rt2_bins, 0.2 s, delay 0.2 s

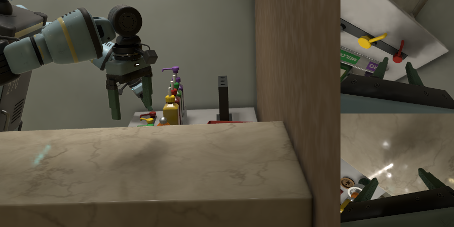R 551 -420 359, 0 1 -100, -50 -86 0, 110. L 434 623 59, 38 13 -92, -34 94 -1, 48. Base. Camera 769 -1621 705, -10 95 -29, 99 9 -7

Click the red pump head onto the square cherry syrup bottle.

0 128 128 128 128 128 128 0 131 129 121 128 128 128 143 128 128 128
